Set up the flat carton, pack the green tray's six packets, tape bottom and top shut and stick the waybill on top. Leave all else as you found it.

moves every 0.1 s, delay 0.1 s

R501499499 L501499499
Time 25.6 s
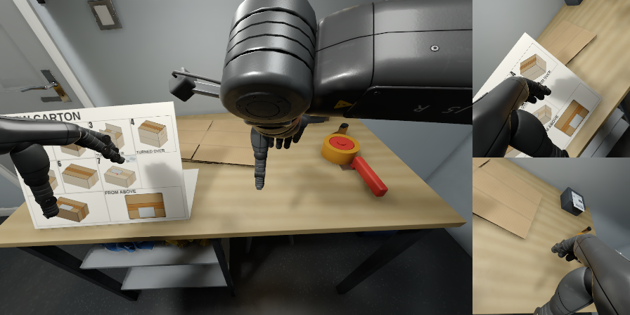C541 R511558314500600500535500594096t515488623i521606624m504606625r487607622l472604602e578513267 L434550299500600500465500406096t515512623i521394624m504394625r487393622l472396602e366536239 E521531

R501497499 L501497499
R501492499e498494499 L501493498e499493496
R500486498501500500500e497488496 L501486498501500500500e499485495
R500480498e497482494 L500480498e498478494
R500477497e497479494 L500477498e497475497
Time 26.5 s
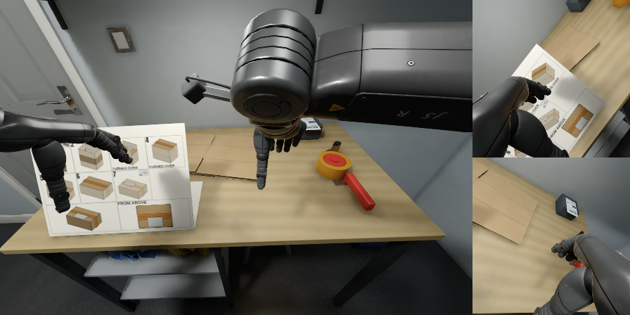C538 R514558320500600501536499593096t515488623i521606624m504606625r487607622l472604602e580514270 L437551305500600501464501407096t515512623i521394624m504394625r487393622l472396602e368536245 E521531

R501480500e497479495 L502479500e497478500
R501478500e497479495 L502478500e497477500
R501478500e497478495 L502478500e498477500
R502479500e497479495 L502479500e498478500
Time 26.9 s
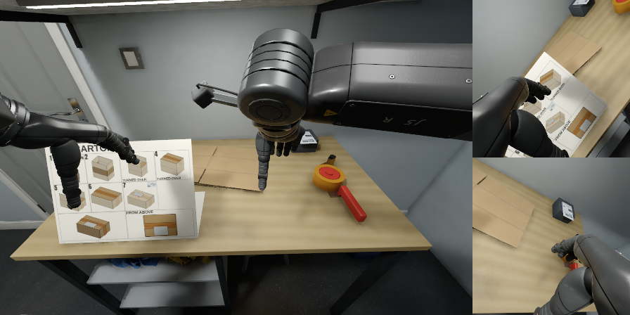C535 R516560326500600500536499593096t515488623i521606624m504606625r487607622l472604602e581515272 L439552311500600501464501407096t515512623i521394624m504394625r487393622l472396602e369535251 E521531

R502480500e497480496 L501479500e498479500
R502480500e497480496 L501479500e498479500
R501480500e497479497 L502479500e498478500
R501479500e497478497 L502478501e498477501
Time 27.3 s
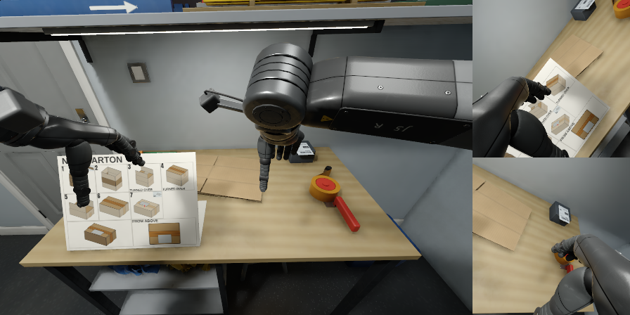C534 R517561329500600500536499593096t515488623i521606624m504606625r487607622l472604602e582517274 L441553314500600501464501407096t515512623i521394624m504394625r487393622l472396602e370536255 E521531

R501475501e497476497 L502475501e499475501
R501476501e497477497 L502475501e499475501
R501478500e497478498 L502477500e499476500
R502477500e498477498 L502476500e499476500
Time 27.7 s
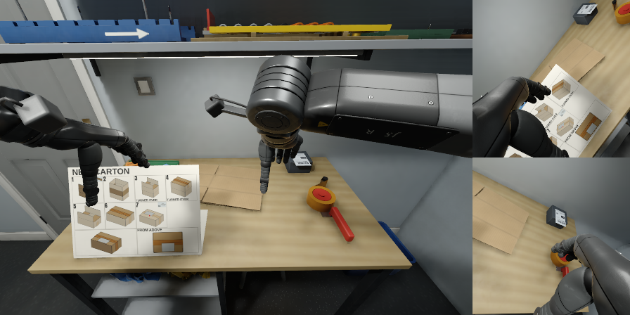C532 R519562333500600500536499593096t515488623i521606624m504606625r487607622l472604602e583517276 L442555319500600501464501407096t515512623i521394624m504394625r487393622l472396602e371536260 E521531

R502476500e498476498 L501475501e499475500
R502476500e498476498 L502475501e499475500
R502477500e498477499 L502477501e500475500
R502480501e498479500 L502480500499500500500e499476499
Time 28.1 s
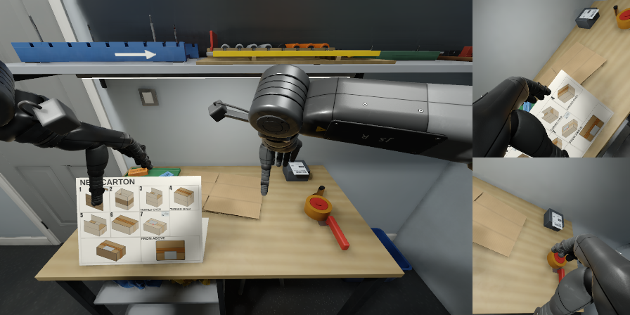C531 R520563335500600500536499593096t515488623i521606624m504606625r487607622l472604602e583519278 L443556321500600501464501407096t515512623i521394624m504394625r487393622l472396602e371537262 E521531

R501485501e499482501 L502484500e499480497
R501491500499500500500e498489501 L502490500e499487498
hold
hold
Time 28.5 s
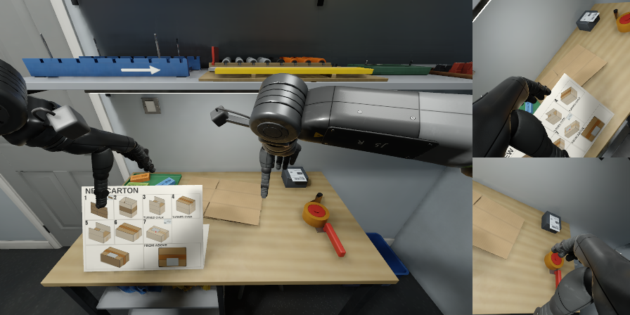C531 R520565336500600500536500593096t515488623i521606624m504606625r487607622l472604602e583521278 L444558322500600500464500407096t515512623i521394624m504394625r487393622l472396602e371537262 E521531

hold
hold
hold
hold
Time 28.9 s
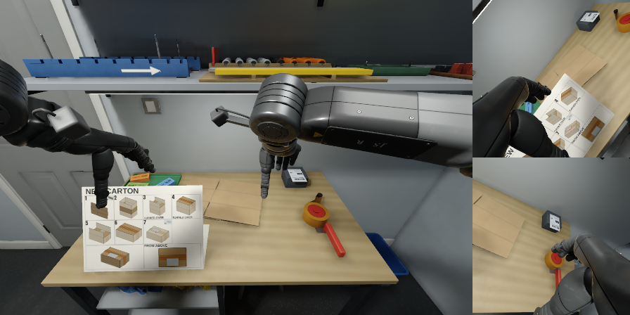C531 R520565336500600500536500593096t515488623i521606624m504606625r487607622l472604602e583521279 L444558322500600500464500407096t515512623i521394624m504394625r487393622l472396602e371537262 E521531

B499504503
B497514509
R499499500 B495526516
B492536523
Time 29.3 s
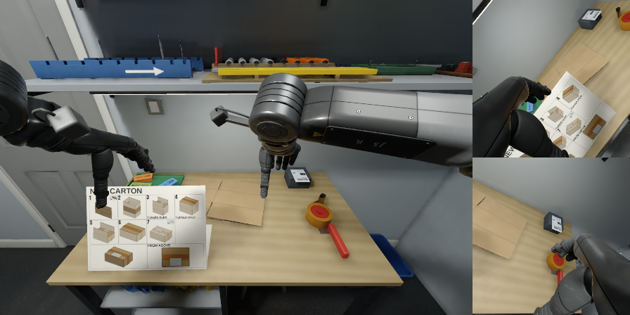C531 R519565337500600500536500593096t515488623i521606624m504606625r487607622l472604602e580521279 L443557322500600500464500407096t515512623i521394624m504394625r487393622l472396602e368537263 E521531

B490543527
B490548530
B490547530
B491542527
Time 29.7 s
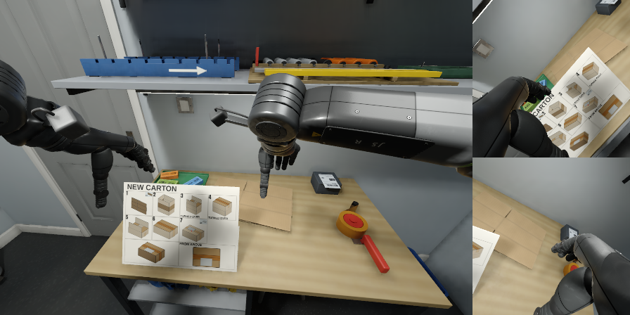C531 R520565336501600499536500593096t515488623i521606624m504606625r487607622l472604602e587521277 L443558322501600500464500407096t515512623i521394624m504394625r487393622l472396602e375537263 E521531

B492534522
B495524516
B498511508
hold
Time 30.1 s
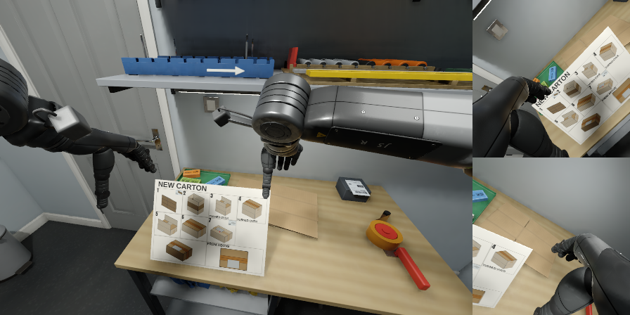C531 R522565336501600500536500593096t515488623i521606624m504606625r487607622l472604602e587521278 L445558321501600500464500407096t515512623i521394624m504394625r487393622l472396602e374537263 E521531

L506498501500500501500
hold
hold
hold
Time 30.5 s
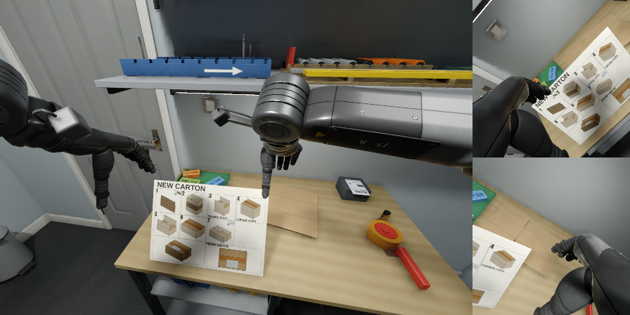C531 R520565336500600500536500593096t515488623i521606624m504606625r487607622l472604602e583521278 L444558322500600500464500407096t515512623i521394624m504394625r487393622l472396602e370537263 E521531

hold
hold
hold
hold
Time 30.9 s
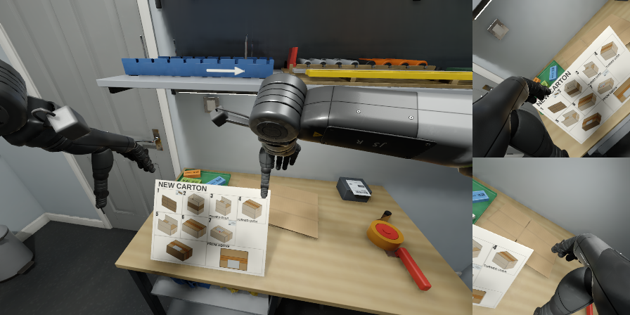C531 R520565336501600499536500593096t515488623i521606624m504606625r487607622l472604602e584521279 L444558322500600500464500407096t515512623i521394624m504394625r487393622l472396602e372537262 E521531

hold
hold
E496512
E487537
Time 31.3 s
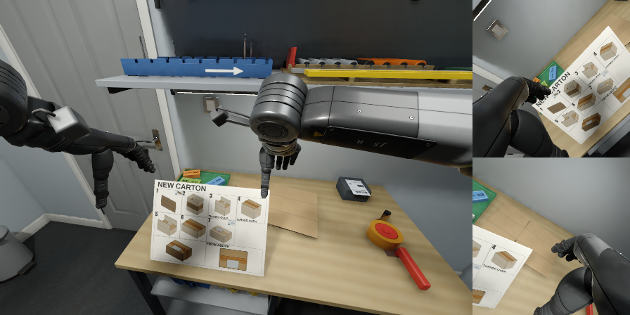C531 R520565336500600500536500593096t515488623i521606624m504606625r487607622l472604602e583520279 L443558322500600500464500407096t515512623i521394624m504394625r487393622l472396602e371537262 E521531

E477564
E472578
E475569
hold
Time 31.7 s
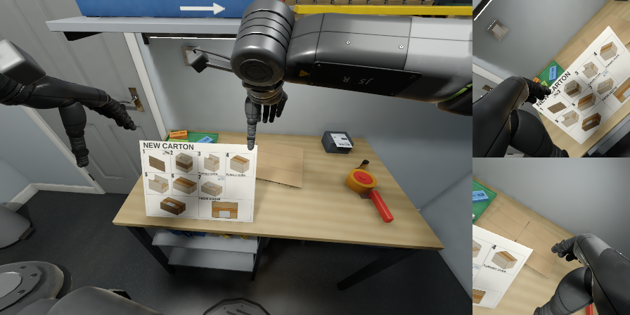C548 R509559341500600500526500597096t515488623i521606624m504606625r487607622l472604602e577514290 L434552318500600500474500403096t515512623i521394624m504394625r487393622l472396602e368531252 E515548

hold
hold
hold
hold
hold
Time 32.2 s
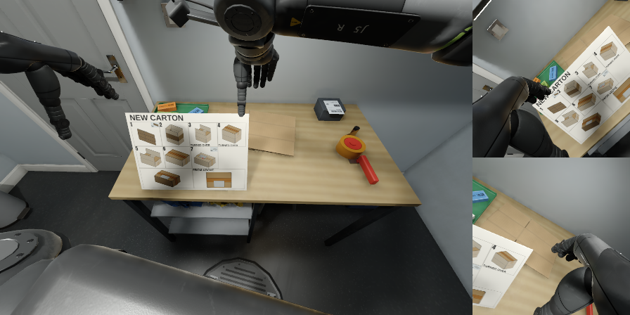C551 R506558342500600500524500597096t515488623i521606624m504606625r487607622l472604602e576513293 L432550318500600500476500403096t515512623i521394624m504394625r487393622l472396602e368530249 E514552

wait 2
R499501499499500502500
R495504498498501506500
R490507496495503512500e503506502
R485510494493505518500e505507502
R480511493490506523500e506512504
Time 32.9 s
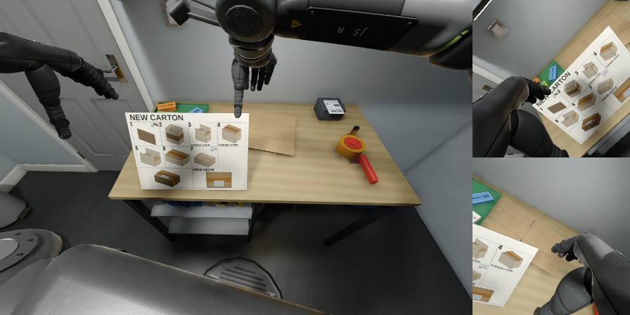C551 R503559341493600497525505597096t515488623i521606624m504606625r487607622l472604602e577514294 L432550318500600500476500403096t515512623i521394624m504394625r487393622l472396602e368530249 E514552

R475511491487508528500e509517505
R471509489483512533500e511520505
R468504488478515538500e513521504
R467497488474519541500e514525504
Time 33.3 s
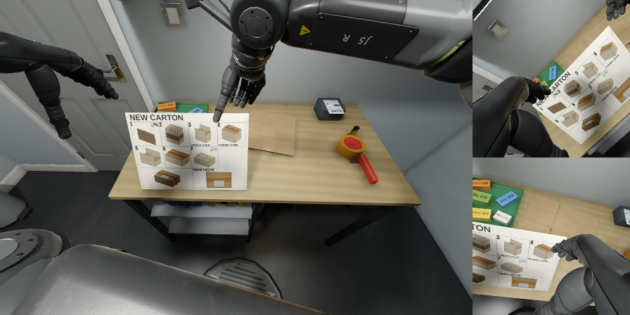C551 R490564337451585481529536588096t515488623i521606624m504606625r487607622l472604602e582522295 L432550318500600500476500403096t515512623i521394624m504394625r487393622l472396602e368530249 E514552

R468489491469522545500e517529503
R471481495464526547500e516532503
R478473503459528548500e517533501
R487468512453531549500e518535499
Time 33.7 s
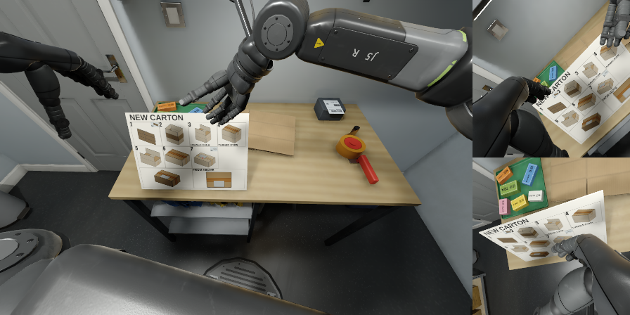C551 R477558333411540477519578560096t515488623i521606624m504606625r487607622l472604602e586531296 L432550318500600500476500403096t515512623i521394624m504394625r487393622l472396602e368530249 E514552

R499465523447532550500e517538498
R513467534443532550500e519539495
R527474545439532552500e518540493
R541485553437531552500e518541490
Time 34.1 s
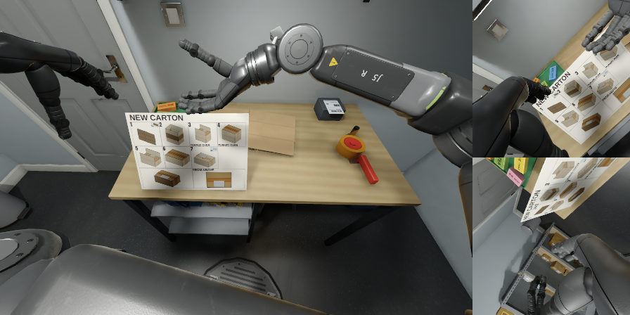C551 R474543343406471517470595497096t515488623i521606624m504606625r487607622l472604602e593545295 L432550318500600500476500403096t515512623i521394624m504394625r487393622l472396602e368530249 E514552

R554499558435530553500
R564514559436529553500
R571532555437529553500
R575547548440529553500
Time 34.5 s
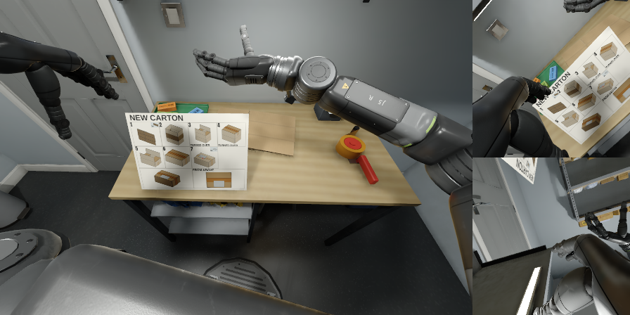C551 R498543371462470588408516466096t515488623i521606624m504606625r487607622l472604602e601563289 L432550318500600500476500403096t515512623i521394624m504394625r487393622l472396602e368530249 E514552

R577561539442529553500e513534481
R574572528446530551500e513530480
R571576516451531548500e511528480
R566581504455531545500e510526480
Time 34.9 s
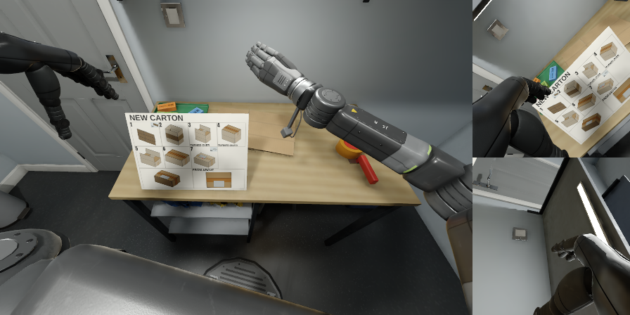C551 R529570385500534594421443521096t515488623i521606624m504606625r487607622l472604602e606576282 L432550318500600500476500403096t515512623i521394624m504394625r487393622l472396602e367530249 E514552

R558578493461531540500e509523480
R552576485464531536500e508520481
R544568480468529531500e507517483
R537560477473527526500e506513485
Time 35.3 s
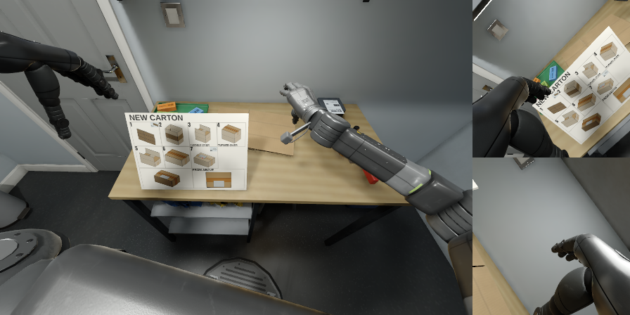C551 R551603381502579562476441577096t515488623i521606624m504606625r487607622l472604602e610584274 L432550318500600500476500403096t515512623i521394624m504394625r487393622l472396602e367530249 E514552

R531552475477524521500e505511486
R524542476481520517500e504509488
R518532480485516512500e503507491
R513522485489512508500e502505494
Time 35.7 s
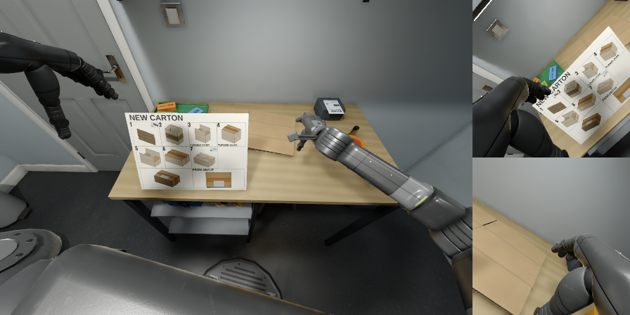C551 R562623371493593536517466592096t515488623i521606624m504606625r487607622l472604602e612588269 L432550318500600500476500403096t515512623i521394624m504394625r487393622l472396602e367530249 E514552

R508513490494508505500e501503497
R504506495497504502500
hold
hold
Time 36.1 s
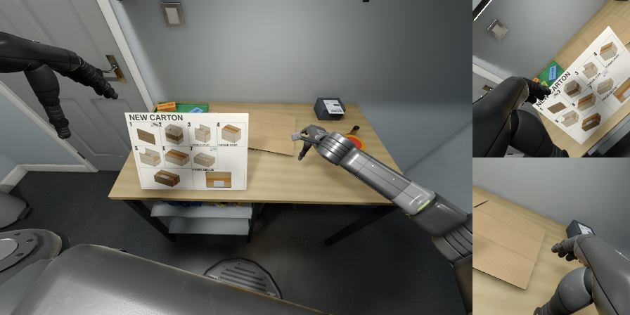C551 R564628367490595529528475593096t515488623i521606624m504606625r487607622l472604602e612588268 L431550318500600500477500403096t515512623i521394624m504394625r487393622l472396602e367530249 E514552

hold
R501499500
hold
R502498500
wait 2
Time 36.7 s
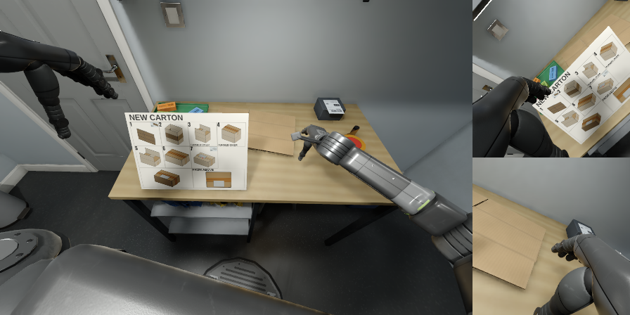C551 R565627368490595529528474593096t515488623i521606624m504606625r487607622l472604602e612588268 L432550318500600500476500403096t515512623i521394624m504394625r487393622l472396602e367530249 E514552

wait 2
L501500502500500499500
L501500505500499497500e499505505
L501501510499498495500e498510511
L501503516499497493500e498515517
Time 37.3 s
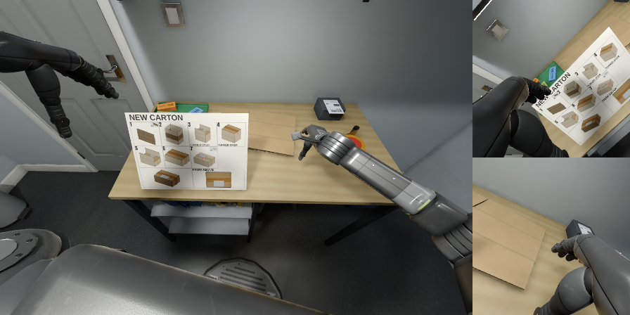C551 R565627368490595529528474593096t515488623i521606624m504606625r487607622l472604602e612588268 L432550319502600500477500403096t515512623i521394624m504394625r487393622l472396602e367531250 E514552

L502506521498497491500e498520522
L504507526498496490500e499523528
L508510530497496489500e501524533
L512514534496495489500e504526539
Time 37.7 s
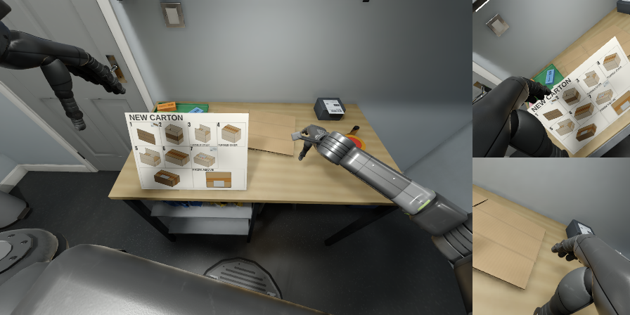C551 R565627368490595529528474593096t515488623i521606624m504606625r487607622l472604602e612588268 L432552327513599498481500402096t515512623i521394624m504394625r487393622l472396602e366538258 E514552

L517517538494495489500
L522521541493496490500e513529550
Re500500500 L529523541493496492500e518524550
L537525541493496494500e523521552
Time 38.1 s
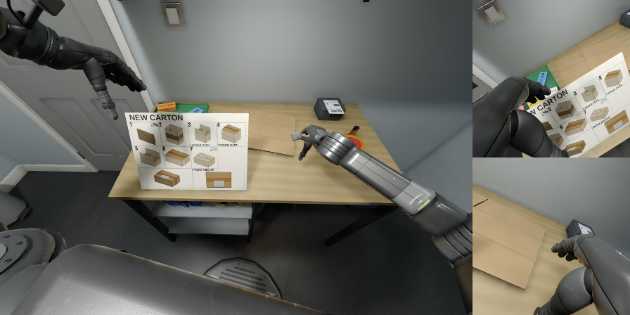C551 R565628368490595529528474593096t515488623i521606624m504606625r487607622l472604602e612588268 L439559341529595491487495401096t515512623i521394624m504394625r487393622l472396602e369549275 E514552

L544526540494497497500e529517554
L550527538494498500500e536512555
L555526534495498503500e539506552
L557525530497498505500e544502549
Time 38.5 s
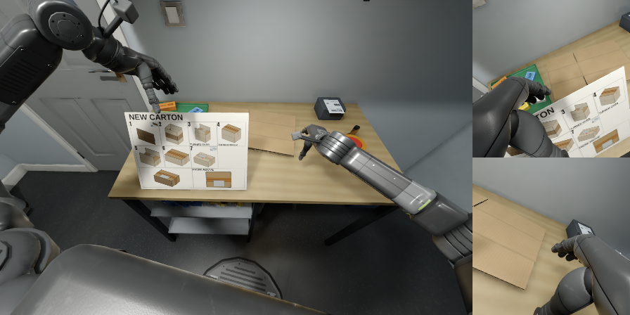C552 R565628367490595529528474593096t515488623i521606624m504606625r487607622l472604602e612588268 L457571358534592482490484402096t515512623i521394624m504394625r487393622l472396602e384557301 E514552

L558524526499498507500e546497545
L557519522501498509500e547492540
L553517518503499511500e548489535
L549513515504499511500e548488530
